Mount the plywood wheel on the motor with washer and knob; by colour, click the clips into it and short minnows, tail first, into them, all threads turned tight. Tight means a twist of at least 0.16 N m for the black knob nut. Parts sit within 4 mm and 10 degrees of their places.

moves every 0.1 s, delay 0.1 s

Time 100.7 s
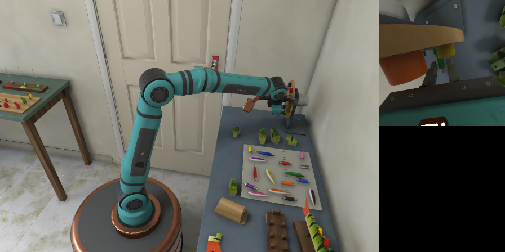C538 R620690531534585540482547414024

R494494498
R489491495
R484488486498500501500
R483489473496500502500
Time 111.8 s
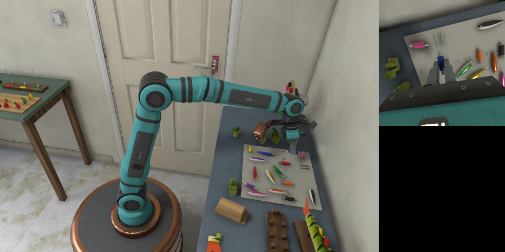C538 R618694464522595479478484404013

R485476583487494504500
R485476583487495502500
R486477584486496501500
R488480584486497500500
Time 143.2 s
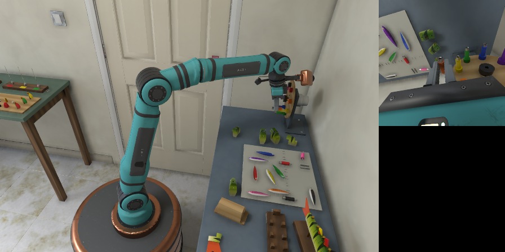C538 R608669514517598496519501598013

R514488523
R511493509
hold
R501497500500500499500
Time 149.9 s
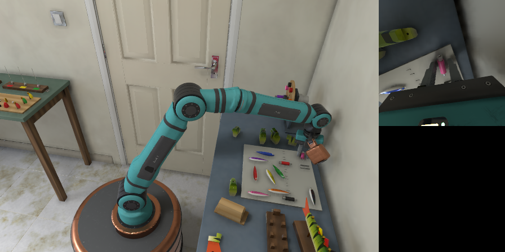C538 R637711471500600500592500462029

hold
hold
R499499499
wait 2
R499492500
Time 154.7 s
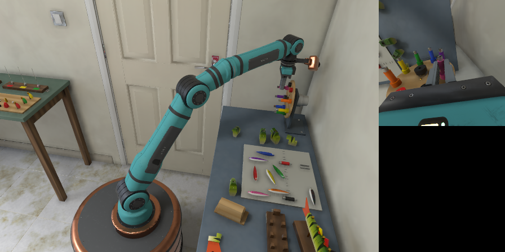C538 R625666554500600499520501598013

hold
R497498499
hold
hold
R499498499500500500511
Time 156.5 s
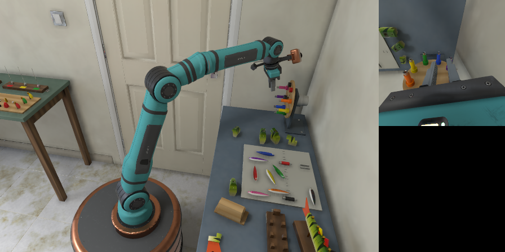C538 R609663544525597509490494599024

R498530423498505501500
R501530420498508503500
R502531420497510504500
R501530420497511504500
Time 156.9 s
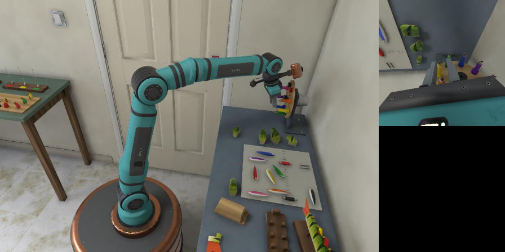C538 R608673520527596507492495600024

R502530420498511504500
R502530420498511504500
R502530420498510504500
R502531421498510504500
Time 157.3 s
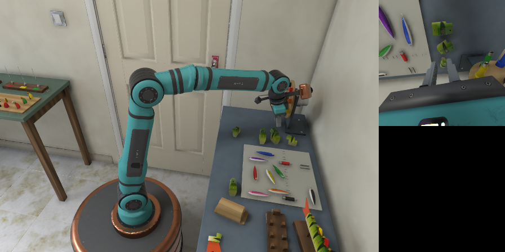C538 R609684494523597502504497600024

R502531424498510504500
R502532431499510503500
R501532445499508502500
R501532462499505502500
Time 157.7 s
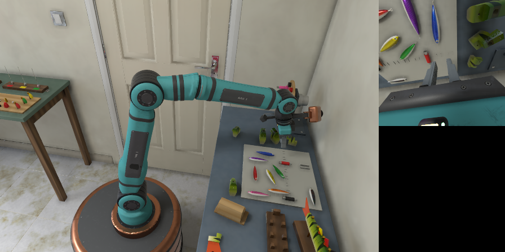C538 R610695469519598498516499599024

R500526478499503501500
R500516489
hold
hold
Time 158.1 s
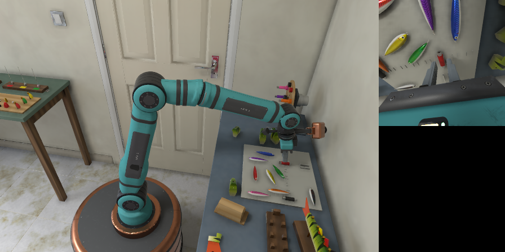C538 R610704459517598497520499598024

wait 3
R499498500
hold
R499498501
hold
hold
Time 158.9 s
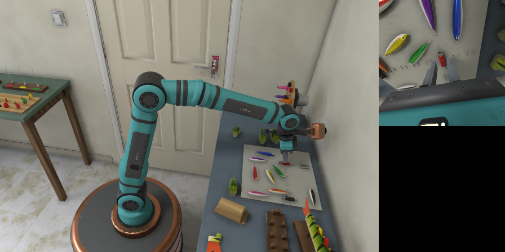C538 R610704459517598497521500598024

hold
hold
R499506499500500500505
R499513499
R500517499
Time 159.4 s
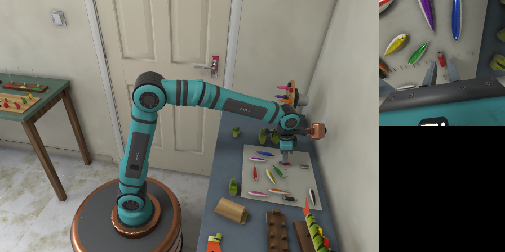C538 R610705459517598497521500598029

R499516499
R499510499
hold
R499501500
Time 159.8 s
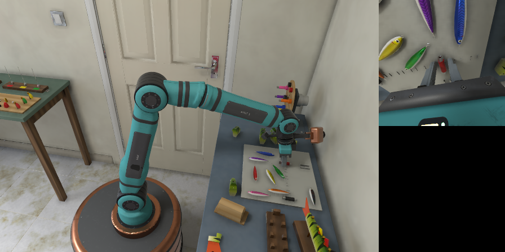C538 R610710459517598497521500598029

hold
hold
hold
R499499499500500500471
hold
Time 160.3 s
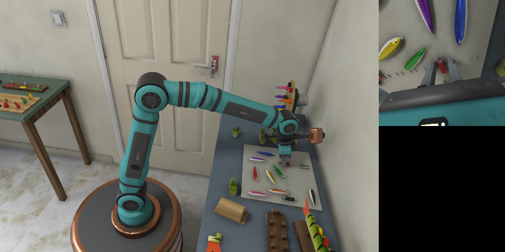C538 R610711459517598497521500598029

hold
R499498500
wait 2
R499492500
R499485501
R499473507
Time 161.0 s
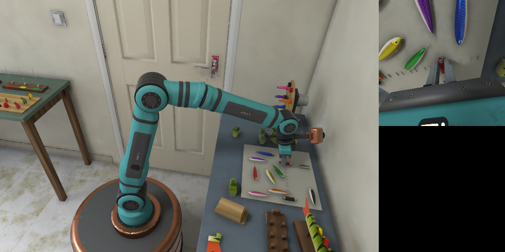C538 R610710459517598496521500598013

R499463516
R499455531500499499500
R499451544
R499448554500499498500
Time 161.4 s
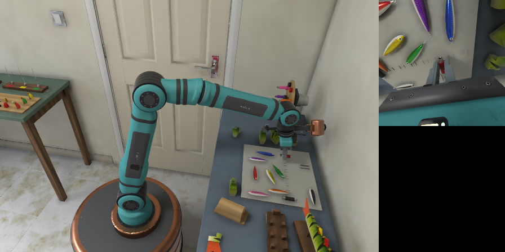C538 R610700464517598496520500598013

R499447560
R499446563501499498500
R499445564
R499445566501499498500
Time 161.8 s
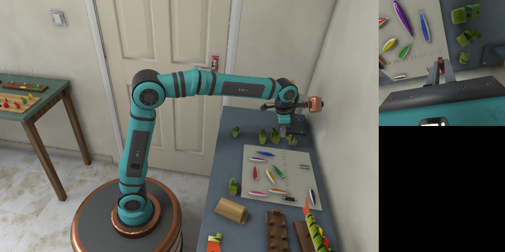C538 R610683482519598496519500598013

R499445568
R498449574501500499500
R499454579501501501500
R502465577500501502500
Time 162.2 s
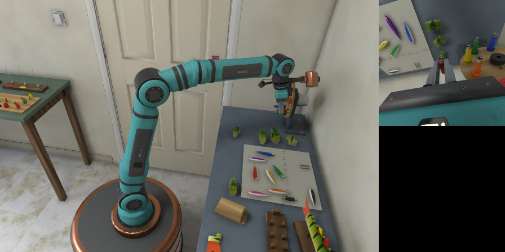C538 R610666505521598497519499598013

R506475569500501503500
R510484549
R513491529
R510495512
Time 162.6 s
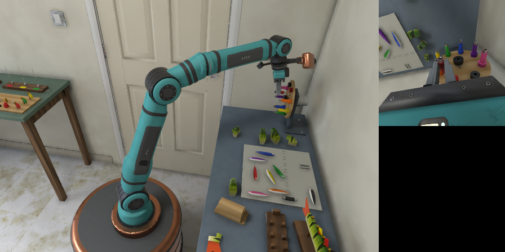C538 R612656528518598496520500598013

R505497504500500500500
hold
hold
hold
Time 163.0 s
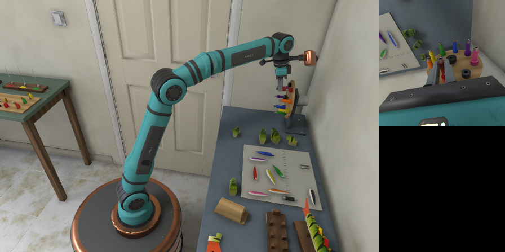C538 R615655532518598496520500598013

hold
R500499499
R502498499
R504498498499500500500
R505498498
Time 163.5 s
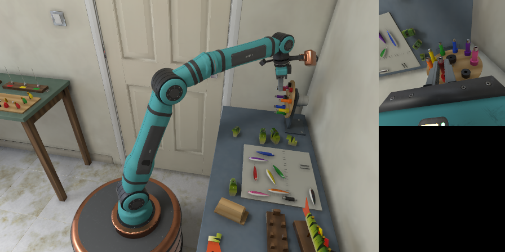C538 R615655532518598496520500598013

R506498498
R506498498
R506498497
R506498497
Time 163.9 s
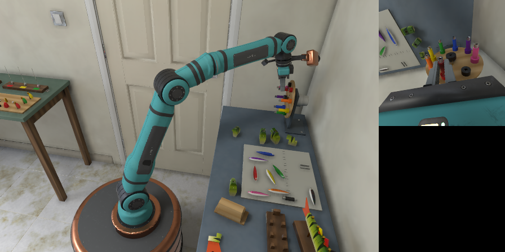C538 R618655531518598495520501598013

R506498497
R505499498
hold
R501499499
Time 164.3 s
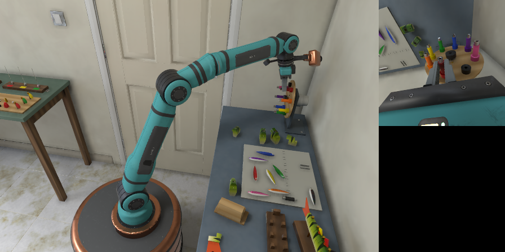C538 R619655531517598495520501598013

R498499500
R496499500
hold
hold
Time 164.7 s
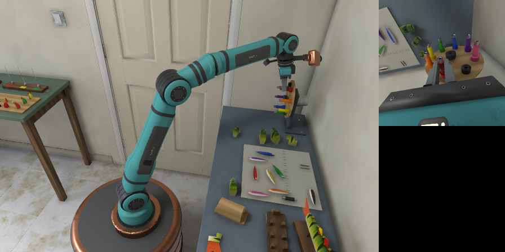C538 R619655531517598495520501598013

hold
R498499499500500500511
R499499499
hold
R498497499
R494493500
R488487497500499499500
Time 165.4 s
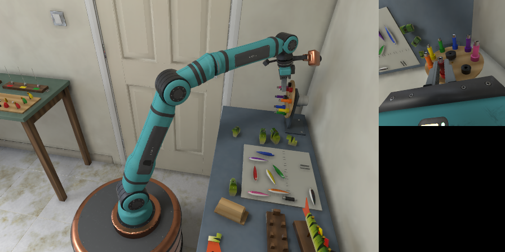C538 R619655531518598495520501598017

R479479483502495495500
R474474464504490491500
R473479437504487488500
R476492417504487487500
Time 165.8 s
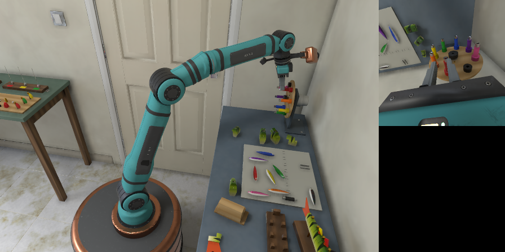C538 R614650527522598498515499599024

R482512410502492490500
R486527410500497494500
R490537414499501498500
R491541416498503500500
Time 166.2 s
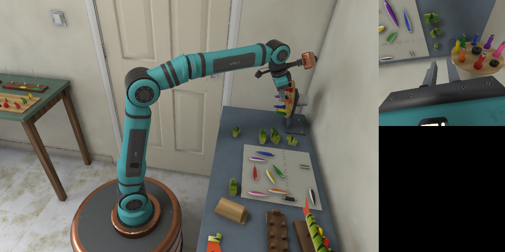C538 R608651499533594504504494600024

R492541416498504500500
R492541416498504500500
R492542416498505500500
R492542417498505500500
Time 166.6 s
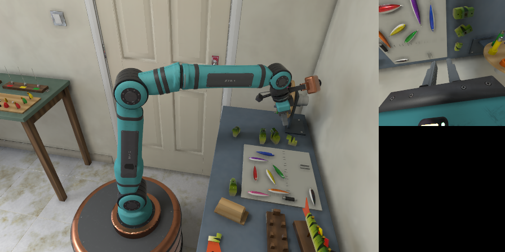C538 R606665472534594502507496600024

R492542417498505500500
R492542417498505500500
R493542417498505500500
R493542418498506500500
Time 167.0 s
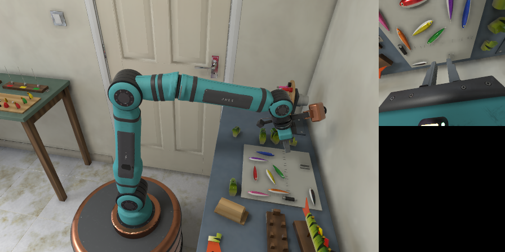C538 R603680444534594498513497599024

R493542423498505500500
R493542431498505500500
R495540448
R497537465498503500500
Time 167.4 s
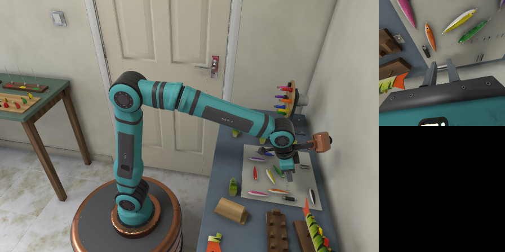C538 R601694419534594495518498598024

R499525482
R499513492
hold
hold
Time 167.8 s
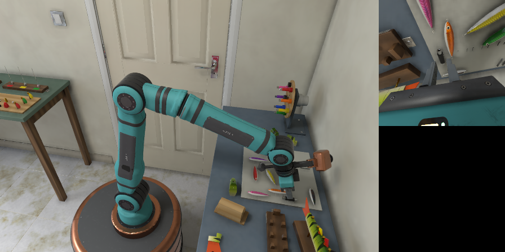C538 R601704410534594493521500598024

hold
hold
hold
R499504501500499500496
R499509501
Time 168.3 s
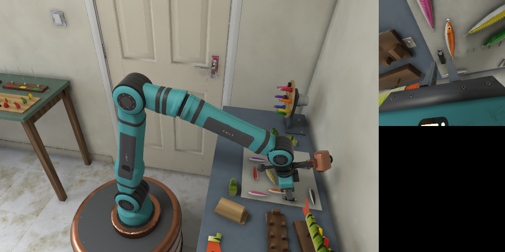C538 R601704410534594493521500598023

R499514501
R500514501
R500512501
R500508500
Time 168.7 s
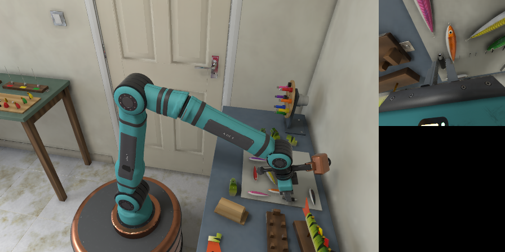C538 R601709410534594493520500598020

R499505500
hold
hold
hold
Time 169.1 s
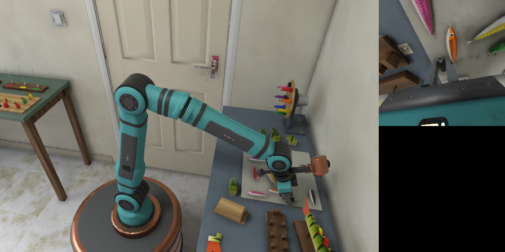C538 R601711410534594493520500598020

hold
R499499500500500500480
hold
hold
hold
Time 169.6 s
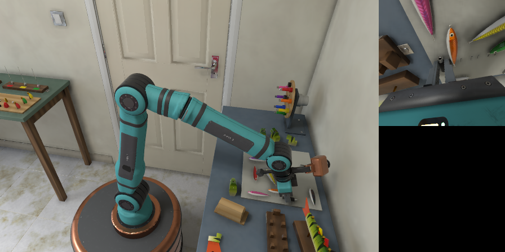C538 R601711410534594493520500598013

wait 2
R499492501
R499484503
R499474512
R498468524500499500500
R498467542500498501500
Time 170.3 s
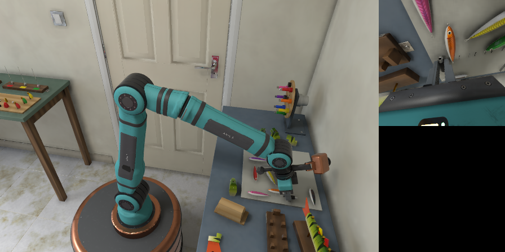C538 R600707411533594493520500598013

R497468559501496501500
R496469572501496501500
R496469579501495501500
R495468582501495500500
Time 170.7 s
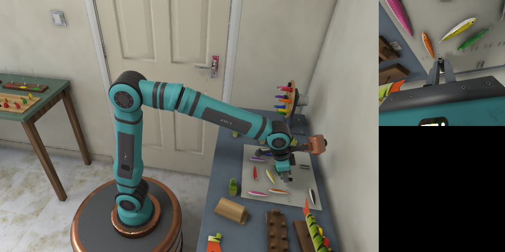C538 R600697428533594494517500599013

R495469583501495500500
R495469583501496500500
R496469583500496501500
R496468583500496501500
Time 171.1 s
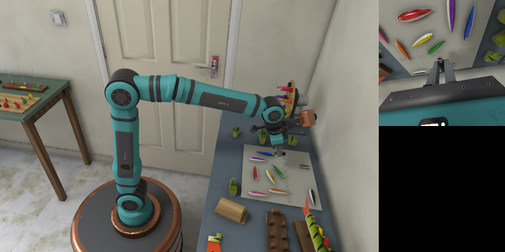C538 R599687454533594496512500599013

R496469583501495500500
R495469583501495499500
R495468583501496499500
R496468584
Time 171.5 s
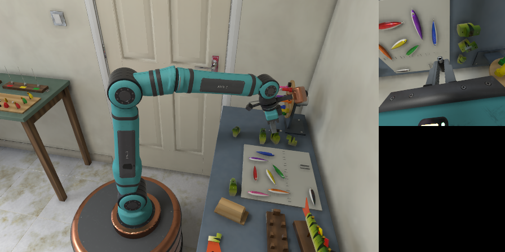C538 R598677482532595497507501600013

R499468585500498500500
R506469585500500500500
R514470584500502499500
R525473582500506499500
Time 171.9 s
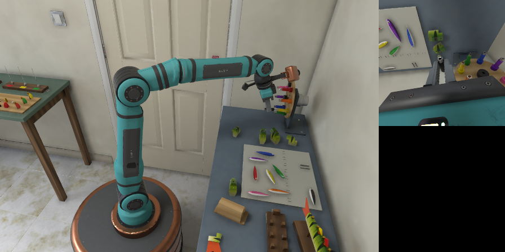C538 R597667509533594497505501600013

R533475578500509499500
R538478568500510499500
R539482555500510498500
R535487537501508498500
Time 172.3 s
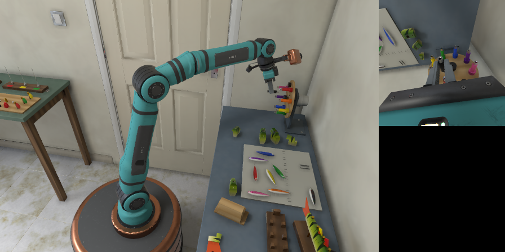C538 R607658535533594494513502599013

R529491521
R519494509
hold
hold
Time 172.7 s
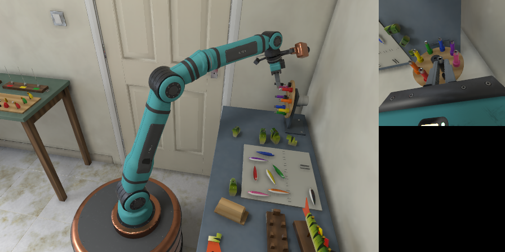C538 R617655545534594492520501598013

hold
R499499499
hold
hold
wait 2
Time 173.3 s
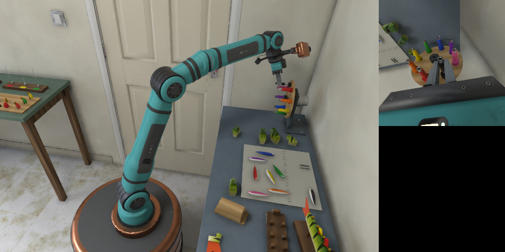C538 R618655546534594493520501598013

R498498498
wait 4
R500499499
R502499499
R504499499499500500500
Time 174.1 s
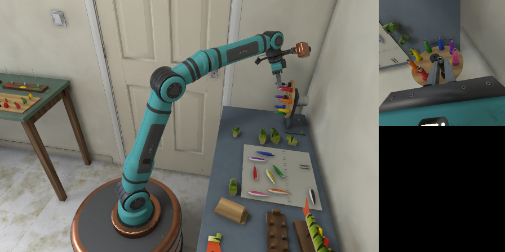C538 R618655545534594493520501598013

R506498498
R506498498
R506497498
R506498498
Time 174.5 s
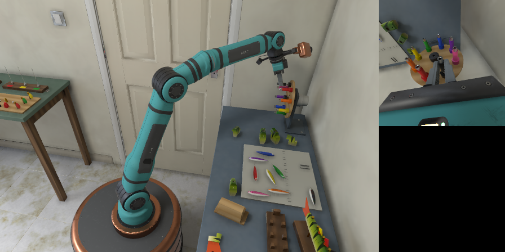C538 R620655545534594492520502598013

R506499498
R506499497
R505498498
R503498498
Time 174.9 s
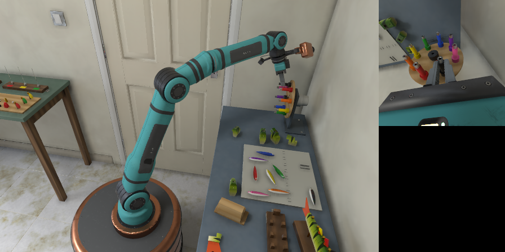C538 R623655545534594492520502598013

R501498499
R498499499
R496499500500500498500
hold
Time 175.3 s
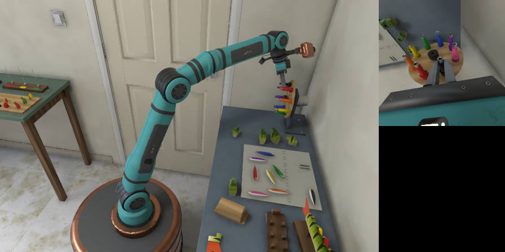C538 R623655545533594492520502598013

hold
R497498499
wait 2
R498498499500500500511
R499499500
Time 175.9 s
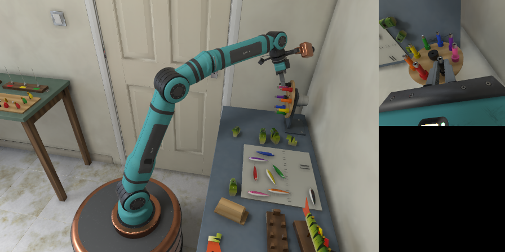C538 R623655545534594492519502598013

hold
R499498500
R494495500
R487490500
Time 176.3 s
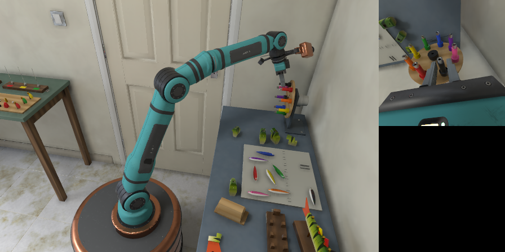C538 R622655545534594492519502598024

R475487497500500502500
R463487491500499504500
R450493480500498507500
R442501469500497509500
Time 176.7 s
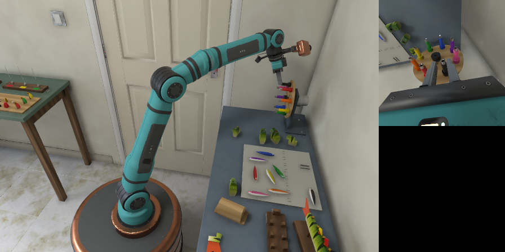C538 R616653544533594492519502598024

R439510458501497512500
R442517451501498514500
R456527443501500516500
R472535438501502517500
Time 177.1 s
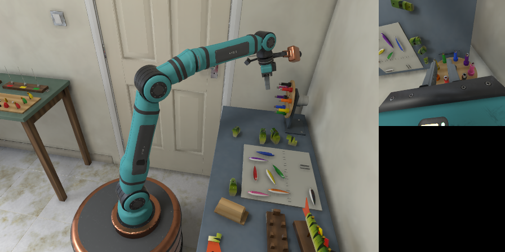C538 R598655532522597493516504599024

R488544434502504518500
R499548433503505518500
R504550432504506518500
R507550432504507518500
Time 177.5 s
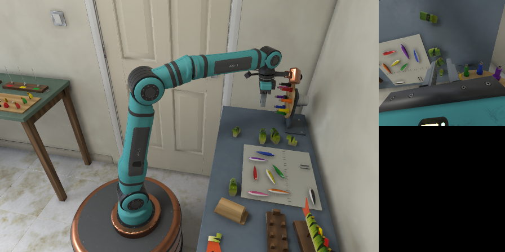C538 R591668512502600495518505598024

R508550432505507517500
R508550434506507517500
R507549439507507515500
R505548447507506513500
